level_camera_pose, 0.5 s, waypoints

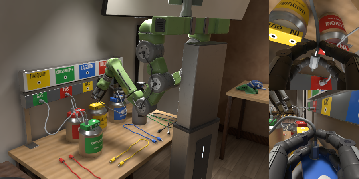R -116 548 1731, -80 -4 -60, -60 -7 80, 1, tips 18 -7 147, 18 11 147, -18 14 146, -18 -12 146. L -219 505 1481, -43 89 16, -29 3 -96, 2, tips 18 15 147, 18 -3 145, -18 -13 146, -18 15 147. Base. Camera 767, 1 28 96, 100 -4 0
R471637683420496440440493580001t500500500i500500500m500500500r500500500 L445626620457589516471503404002t500500500i500500500m500500500r500500500 B500500500

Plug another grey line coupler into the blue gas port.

R471639683420498440440494580000t500538472i500449456m500451461r500548462 L445626620457589516471503404000t500484493i500521488m500522490r500476488
